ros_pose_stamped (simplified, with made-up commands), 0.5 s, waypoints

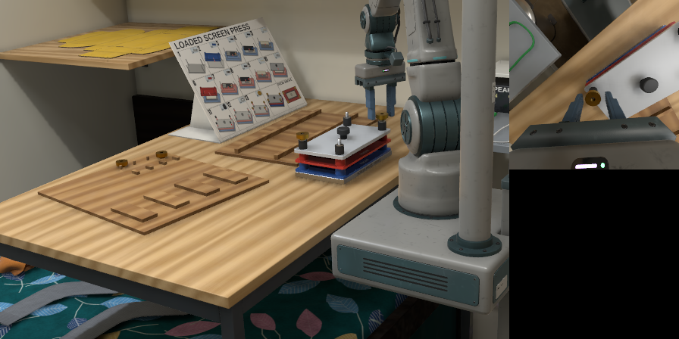R 330 -289 950, -1 0 -100, 52 85 0, 41. Base. Camera -538 1342 1461, 58 -75 -33, -80 -59 -7
pose: {position: {x: 0.3298, y: -0.2894, z: 0.9502}, orientation: {x: -0.270, y: -0.963, z: 0.000, w: 0.003}}
gripper: {position: 0.0411}
base: {forward: 0.0000, left: 0.0000, turn_left: 0.000}

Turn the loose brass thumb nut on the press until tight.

pose: {position: {x: 0.3292, y: -0.2904, z: 0.9500}, orientation: {x: 0.160, y: -0.987, z: 0.002, w: 0.003}}
base: {forward: -0.0002, left: 0.0000, turn_left: -0.001}
